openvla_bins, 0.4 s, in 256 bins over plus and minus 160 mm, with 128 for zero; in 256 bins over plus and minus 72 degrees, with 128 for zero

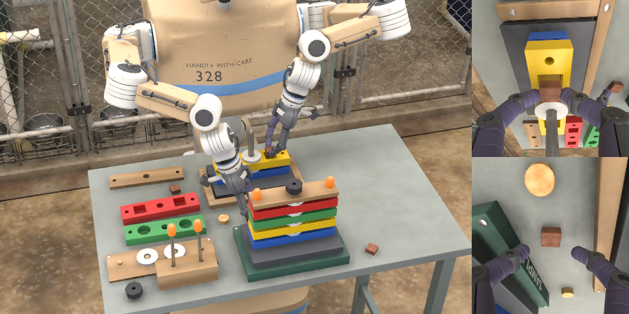R 38 129 1832, 35 73 59, 3 -64 77, 47, tips 0 -32 146, 0 32 147. L 93 -25 1912, -32 78 54, 23 62 -75, 20, tips 0 19 146, 0 -18 146. Base. Camera 2168, -1 -77 -64

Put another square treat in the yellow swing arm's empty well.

128 134 133 128 128 128 66 128 129 128 128 127 128 128 132 130 128 128 128 10 128 128 128 128 128 128 128 128 128
